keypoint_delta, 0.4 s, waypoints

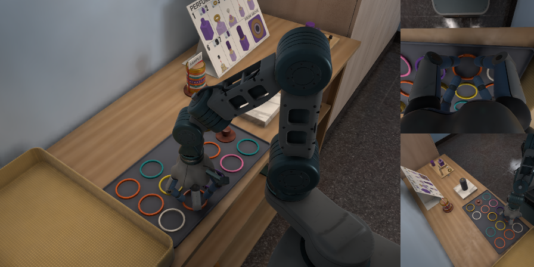R -33 810 594, 0 100 0, -99 0 -14, 49, tips 0 -34 157, 34 0 157, 0 34 157, -34 0 157. Base. Camera 843, -1 69 72, 100 2 0

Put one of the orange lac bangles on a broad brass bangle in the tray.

R496468534485499497515499501t500509496i485500494m500484494r516500494 B500500500
